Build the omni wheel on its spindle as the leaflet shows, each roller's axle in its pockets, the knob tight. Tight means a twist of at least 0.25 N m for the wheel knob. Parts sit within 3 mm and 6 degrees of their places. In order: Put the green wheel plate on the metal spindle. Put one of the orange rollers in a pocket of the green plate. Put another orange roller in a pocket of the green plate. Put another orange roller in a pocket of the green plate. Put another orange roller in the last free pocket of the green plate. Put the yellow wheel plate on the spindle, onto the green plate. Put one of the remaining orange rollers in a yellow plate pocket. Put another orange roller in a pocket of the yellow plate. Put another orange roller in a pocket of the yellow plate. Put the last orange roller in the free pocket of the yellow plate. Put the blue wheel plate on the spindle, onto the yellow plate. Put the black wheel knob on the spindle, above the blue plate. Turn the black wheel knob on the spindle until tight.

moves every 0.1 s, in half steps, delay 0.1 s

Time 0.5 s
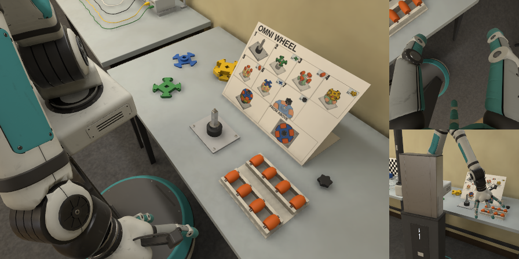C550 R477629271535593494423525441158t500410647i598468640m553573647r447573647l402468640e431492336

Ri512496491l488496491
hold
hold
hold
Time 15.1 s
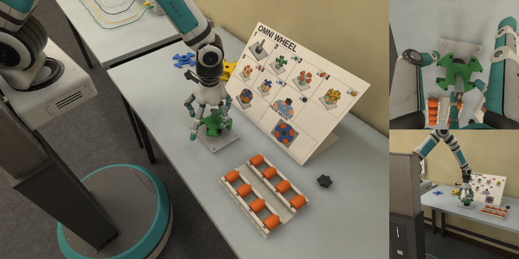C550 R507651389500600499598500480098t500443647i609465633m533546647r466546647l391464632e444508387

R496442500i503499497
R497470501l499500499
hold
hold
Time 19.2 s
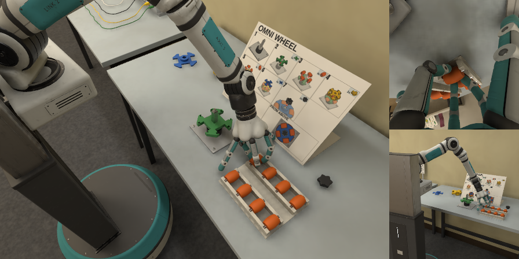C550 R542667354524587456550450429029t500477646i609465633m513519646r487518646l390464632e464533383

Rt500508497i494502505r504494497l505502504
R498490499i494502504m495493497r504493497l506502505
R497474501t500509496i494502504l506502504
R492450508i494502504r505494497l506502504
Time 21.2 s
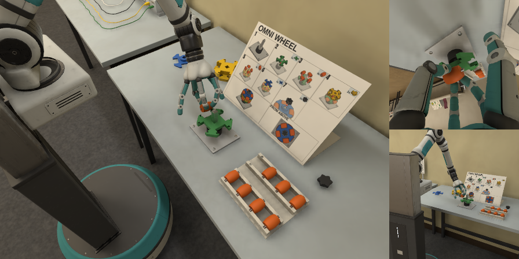C550 R504651399521581446552444436029t500477647i589471645m513518647r487518646l410471645e442511411

hold
hold
hold
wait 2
R501498498
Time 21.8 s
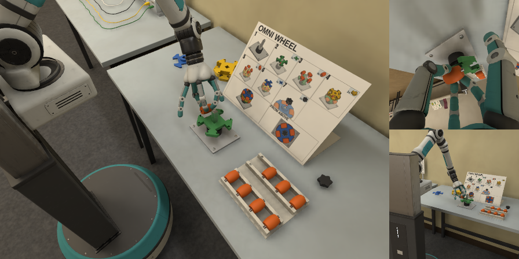C550 R504652399521581446552444436029t500477647i589471645m513518647r487518646l410471645e444513412

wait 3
R498502499501502498500
R498508499502502496500
R500508500
R500506500501500498500
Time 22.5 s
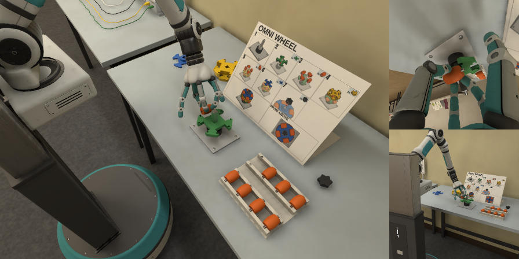C550 R504653399521581446551444435029t500477647i589471645m513518647r487518646l410471645e444514412

R499506497504500495500
R497506497507500490500
R495506496507500488500
R495508498507500488500
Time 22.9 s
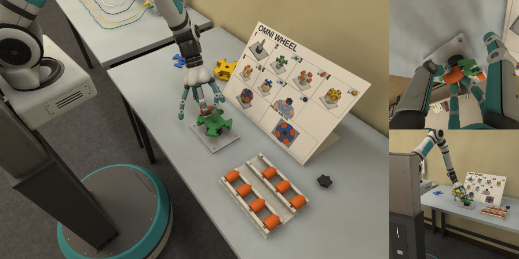C550 R504655399524582448548443433029t500477647i589471645m513518647r487518646l410471645e445514412

R496508498
R496508498
R499506497
R499504497
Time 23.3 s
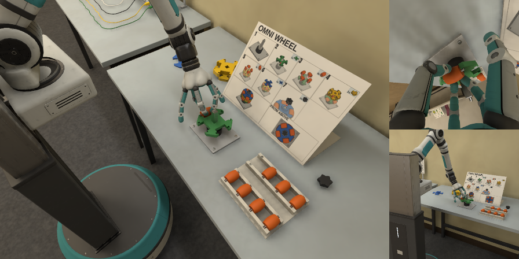C550 R504657399529582451545443431029t500477647i589471645m513518647r487518646l410471645e445514412

R499502497m495494497r504493497
hold
hold
Rt500507496m496495497r503495497
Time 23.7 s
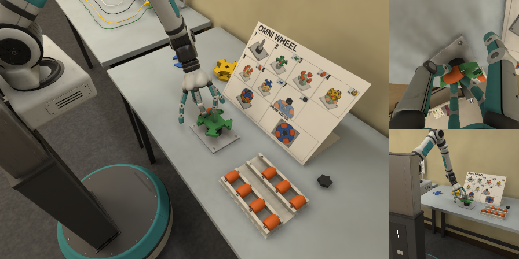C550 R504658399529582451545443431029t500477647i589471645m513518647r487518647l410471645e445514412

R498498499502500501500t500503499m499498499r501498499
Rt500499500m501500500r500501500
R498498499500500500500m501501500
Rt500499500r499501500
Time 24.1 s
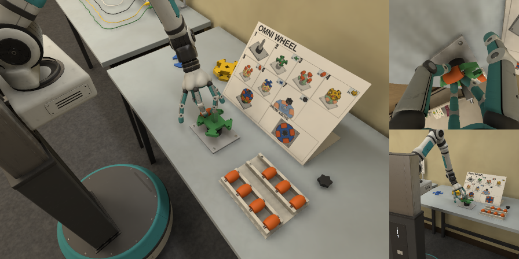C550 R504658399528583451546444431031t500476647i589471645m513519647r487519647l410471645e445514412

Rm500501500r499501500
R496488505t500497500m502502500r498502500
R491472511t500496500m502503500r498503500
R485448515t500497500i508497496m502503500l492497496
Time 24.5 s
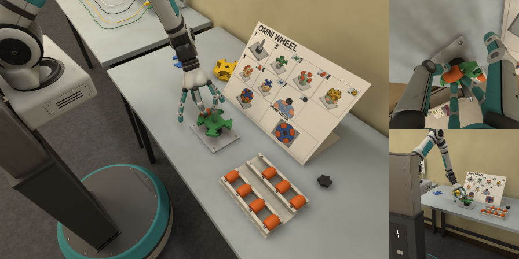C550 R503656400528582451546444431035t500474647i589471645m515520647r485520647l410471645e445514412

R482430507i513496492l487496492
R489420471503500499500i513496492r499501500l484494489
R499422428504500500500i513496491l485495489
R508434401504500500500i510497493
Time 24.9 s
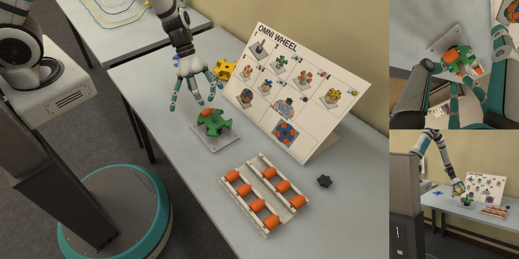C550 R501641398529583452546444431040t500471647i601467638m516523647r484522647l397466637e435504408

R514450393504500500500i508497494l494498495
R519470386504498500500i506498495l497499497
R524490384504498500500
R528516390503500497500
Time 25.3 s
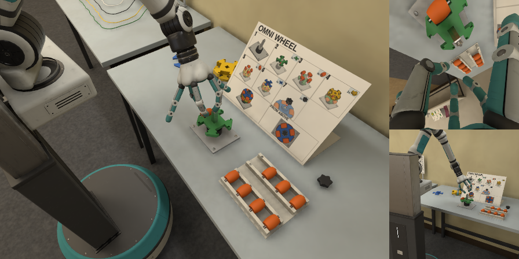C550 R504633374529585456546447429040t500471647i612464630m516523647r484523647l388464630e427497394

R533542399503500497500
R537566411503500499500
R538578423503498499500
R535580439503498499500
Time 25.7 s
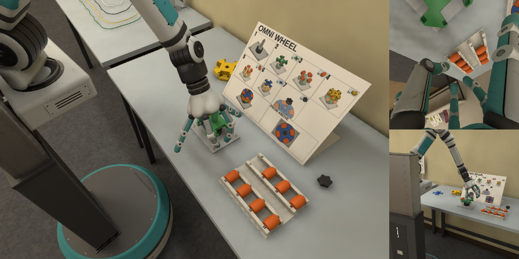C550 R512643353530586458546449428040t500471647i612464630m516523647r484523647l387463629e436502384

R529576454503500497500
R521558472
R514536484501500498500
R507516494
